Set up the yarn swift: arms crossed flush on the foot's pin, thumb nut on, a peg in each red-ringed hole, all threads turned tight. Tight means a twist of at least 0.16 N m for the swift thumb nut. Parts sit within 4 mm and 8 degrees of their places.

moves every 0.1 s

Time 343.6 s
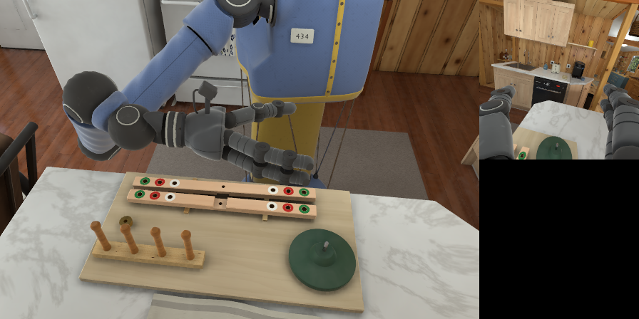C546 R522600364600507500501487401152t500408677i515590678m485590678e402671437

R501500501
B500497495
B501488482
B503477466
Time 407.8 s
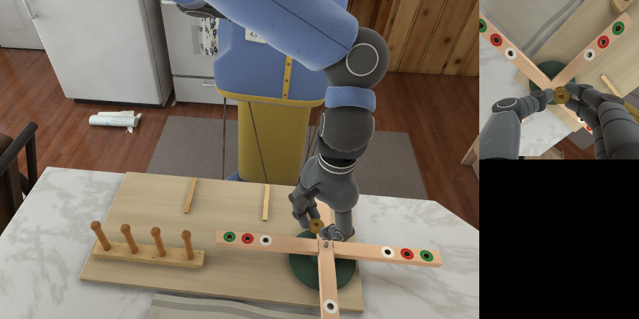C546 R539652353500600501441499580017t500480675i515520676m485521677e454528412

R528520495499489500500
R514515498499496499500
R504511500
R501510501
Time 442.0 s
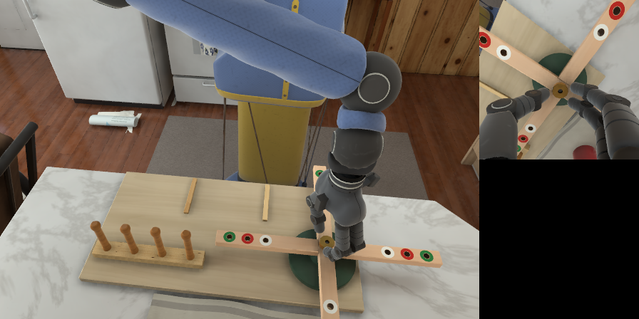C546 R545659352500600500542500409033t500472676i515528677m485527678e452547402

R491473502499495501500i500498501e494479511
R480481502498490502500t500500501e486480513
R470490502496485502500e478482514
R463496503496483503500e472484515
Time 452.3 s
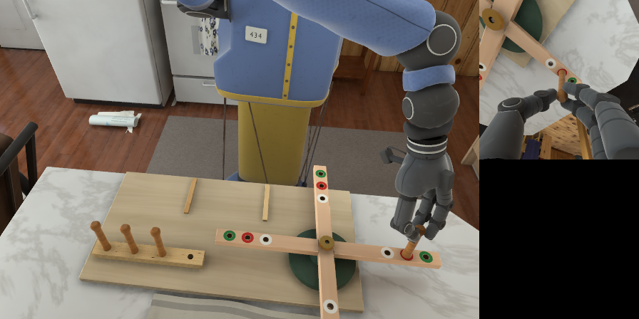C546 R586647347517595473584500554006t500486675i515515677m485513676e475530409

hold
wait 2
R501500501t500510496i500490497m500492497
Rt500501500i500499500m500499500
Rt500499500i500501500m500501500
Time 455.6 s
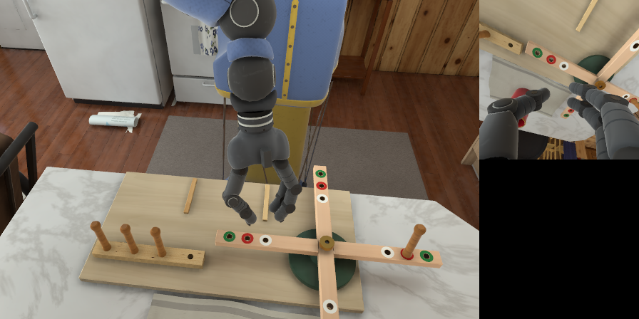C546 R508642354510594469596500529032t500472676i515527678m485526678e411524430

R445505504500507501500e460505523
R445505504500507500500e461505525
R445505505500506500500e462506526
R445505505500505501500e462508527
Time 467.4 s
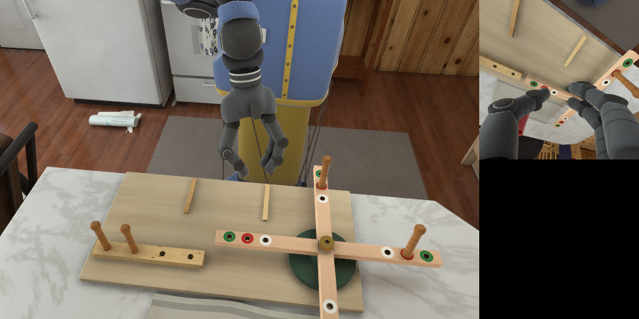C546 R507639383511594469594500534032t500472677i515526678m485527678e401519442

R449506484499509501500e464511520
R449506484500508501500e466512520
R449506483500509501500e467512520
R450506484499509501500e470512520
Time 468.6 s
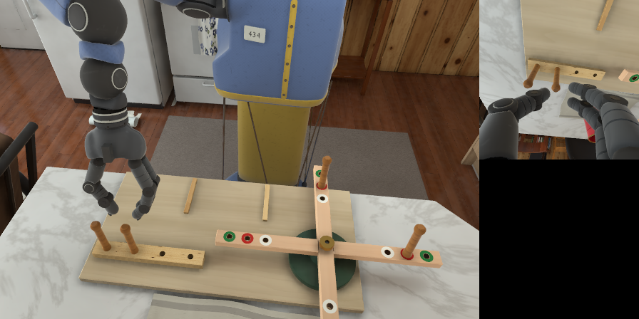C546 R440647361500594466600499499032t500472677i515526678m485527678e367537463

R492509494499502501500
hold
R502500501
hold
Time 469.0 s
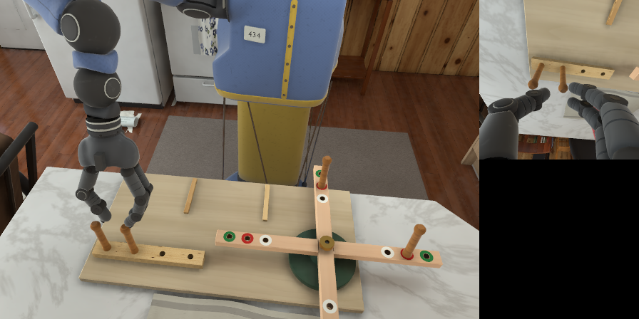C546 R438650359499594465600500497032t500472677i515526678m485527678e366538462

hold
hold
R503506499
R504512496
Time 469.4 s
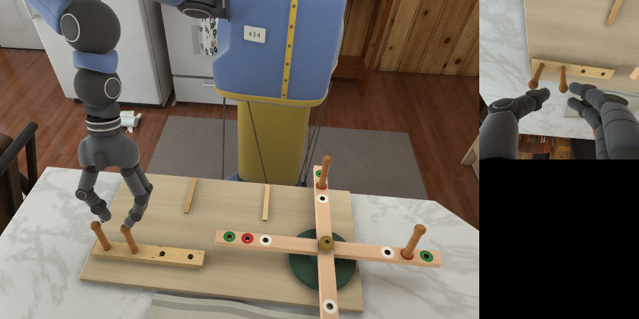C546 R438650359499594465600500497032t500472677i515526678m485527678e366538462

R503516495e496516491
R501515495500500500500t500504500i500496500m500495500e491523492
R500513497t500512500i500489500m500487500e493518495
R501509498t500512500i500489500m500487500e496509498
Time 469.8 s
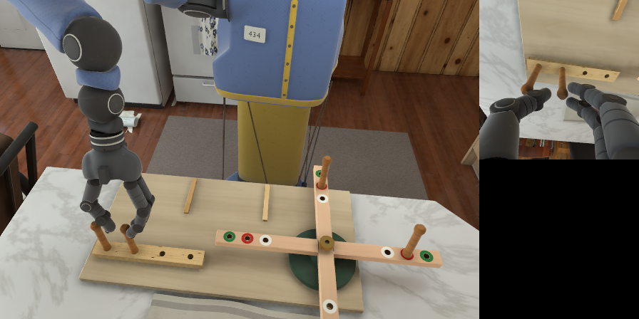C546 R438656357499594465600500497027t500474677i515524678m485524679e365545458

Rt500503499i500498500m500497499
Rt500511495i500491497m500491496
Rt500519491i500485494m500485493
Rt500525488i500480491m500480491
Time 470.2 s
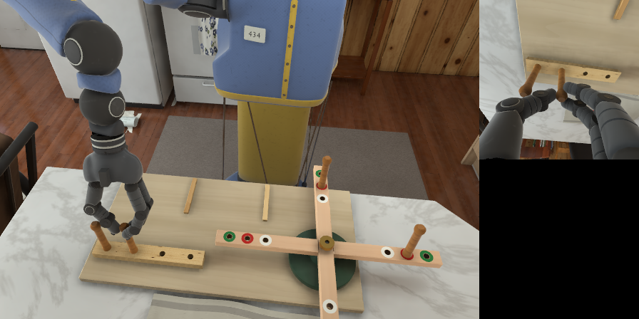C546 R438658356499594465600500497007t500485675i515516677m485513677e365546457

Rt500524488i500479491m500482492
hold
R501498500
R501487500t500522489
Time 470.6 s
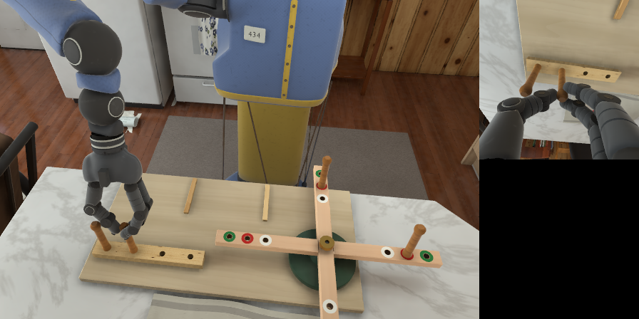C546 R438657356499594465600500497005t500486675i515516677m485512676e365546457

R503476500m500484493
R509472498500499500500
R518475494500498500500e512483497
R532484487500497500500e523483483
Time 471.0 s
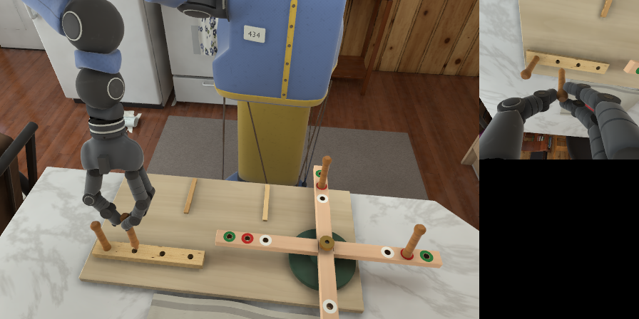C546 R443646354500594465600500499005t500486675i515516677m485512676e367541458

R545491480500496501500e531486471
R552496477501496501500e535490466
R553496478501496500500e536491467
R552495478500496500500e535492470
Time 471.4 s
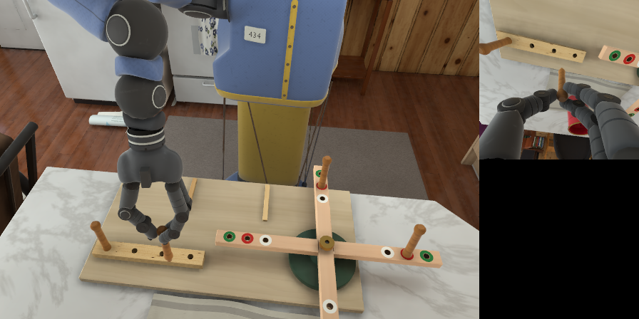C546 R464644344501594467600501505005t500486675i515516677m485512676e383536443

R551495479500495500500e535494471
R552496478500494500500e537496471
R552496478500494499500e537496473
R553496478500494499500t500521490m500485494e539497474
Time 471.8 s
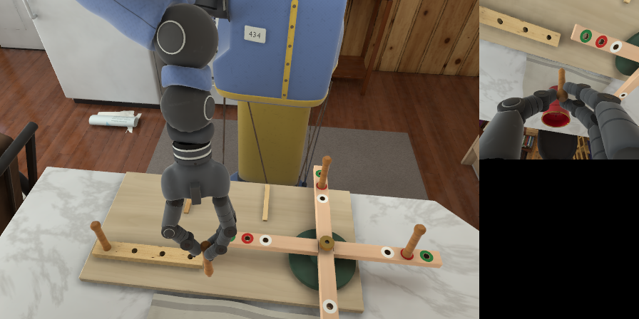C546 R486642335504595468599500513005t500486675i515516677m485512676e399533430

R552495478499495500500e540498476
R552496478500495500500e541499476
R551496478500494500500e542500477
R551496478500494500500e542501479
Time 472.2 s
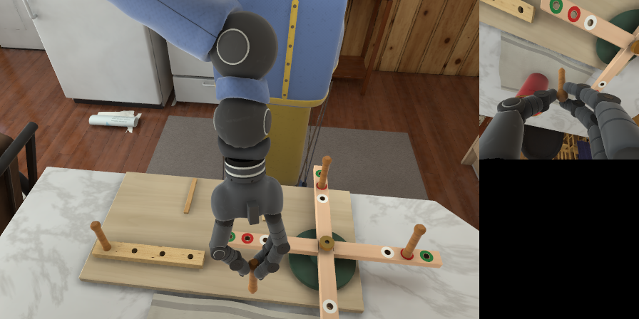C546 R507640325506595469598501521005t500486675i515516677m485511677e418533420

R552495478500495500500e544502481
R552495478499495500500t500520490i500480491m500487494e546502482
R552496478499496500500e547503483
R549496480500496500500e545504485
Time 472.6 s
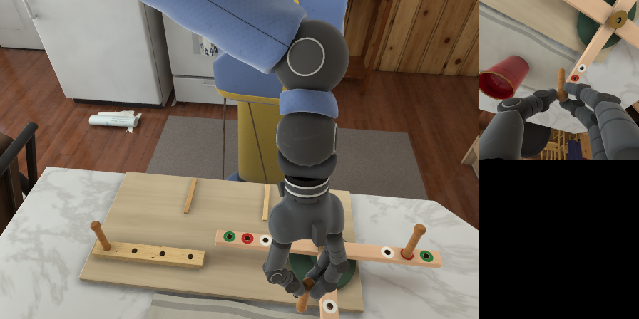C546 R529638315508595470596500527005t500486675i515516677m485512677e438534411

R544497482500496499500e542504487
R531501487499497499500
R517505493
R506508498
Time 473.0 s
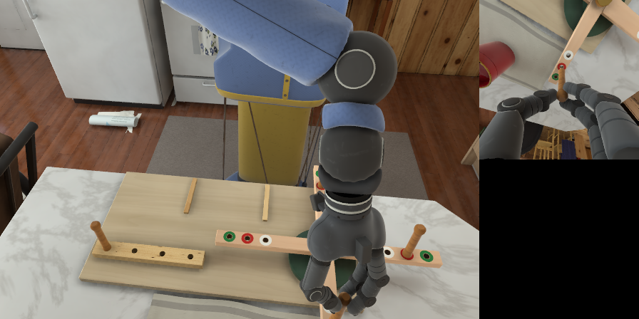C546 R540639310510595470595500531005t500486675i515516677m485512677e451536407

R502509500
hold
hold
hold
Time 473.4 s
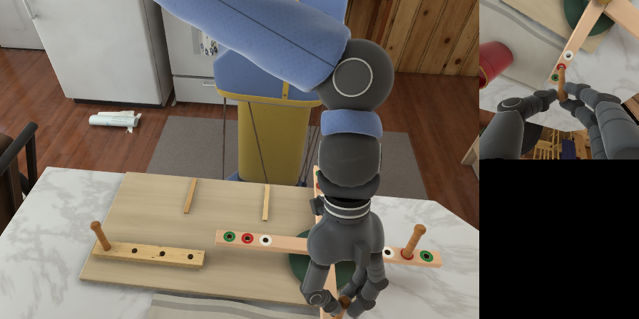C546 R540641310510595470595500531005t500486675i515516677m485512677e451537406

R501501502
hold
R501502501
R501503501
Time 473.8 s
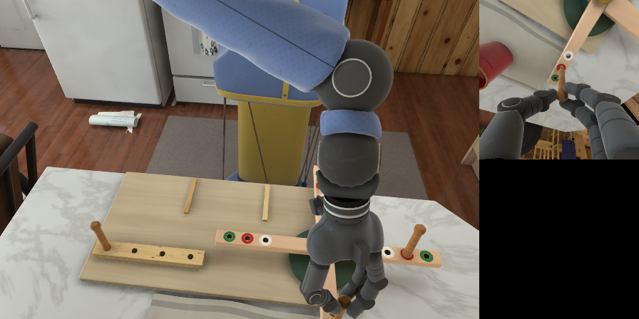C546 R540641310510595470595500531005t500486675i515516677m485512677e451538406

R501505501
R501505501
R501506501
R501506501
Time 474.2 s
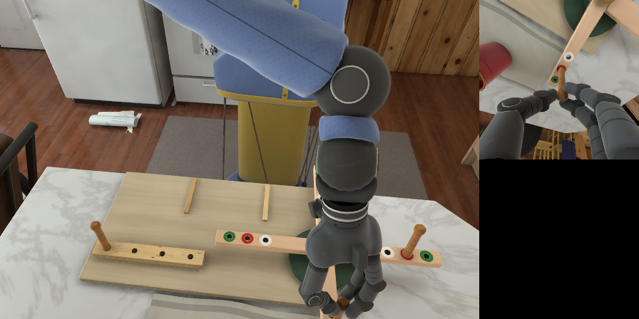C546 R540643310510595470595500531005t500486675i515516677m485512677e450539406

hold
hold
hold
R501504501
R501508501
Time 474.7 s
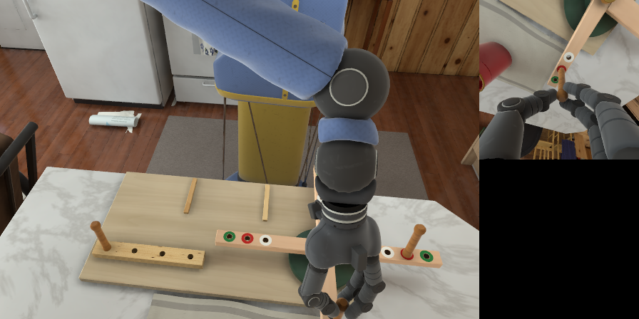C546 R540644310510595470595500531005t500486675i515516677m485511677e450539406

R501510501
R501510501
R501510501
R501509501
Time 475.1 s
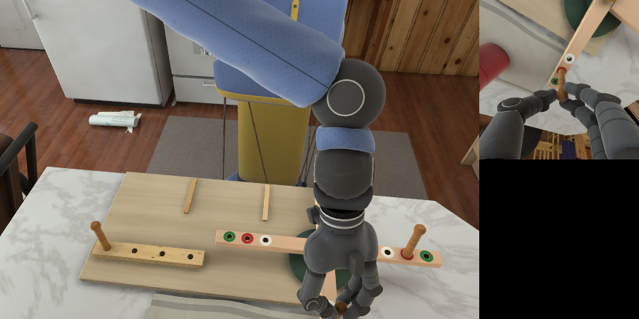C546 R540648310510595470595500531005t500486675i515516677m485511677e450542404

hold
R500502501
R500500501500501501500i500479491
R500497501
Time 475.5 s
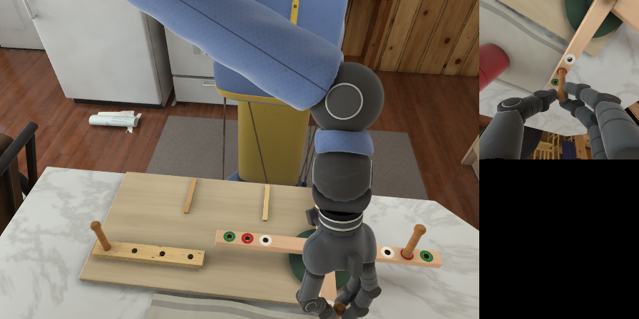C546 R539648310510595470595500530005t500486675i515516677m485511677e450542404

R501496501
R501495501500500500500
hold
hold
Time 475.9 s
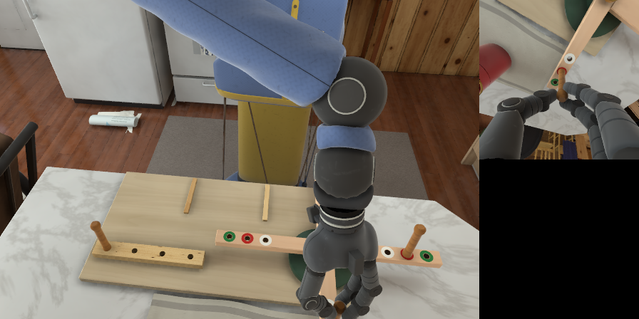C546 R539647310509595470595500530005t500486675i515516677m485511677e450541405

hold
Rt500515493i500484493m500490496
R501500501t500505498i500494498m500497499
R501499502t500499500i500501500m500501500
Rt500498500i500502500m500502500
Rt500497500i500503500m500503500
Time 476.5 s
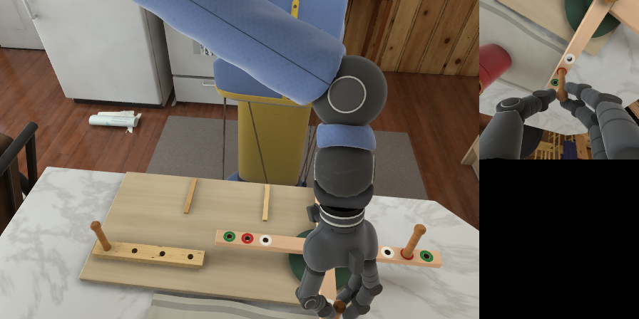C546 R539646310509595470595500530009t500484675i515519678m485513677e450541405

Rt500496500i500503500m500504500
Rt500492500i500507500m500510500
Rt500493501i500506500m500510501
Rt500495501i500502500m500507501
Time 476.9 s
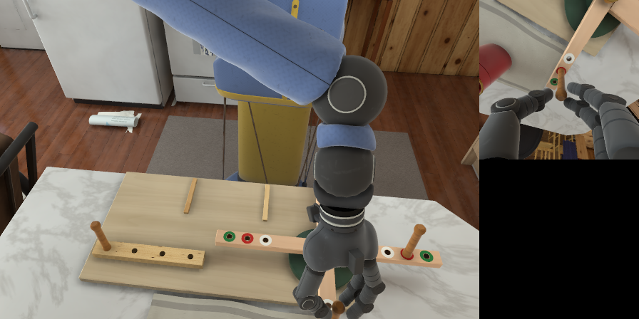C546 R539646310509595470595500530024t500477675i515525678m485522677e450541405

hold
hold
hold
hold
R501487503t500497500i500502500m500502500e503490505
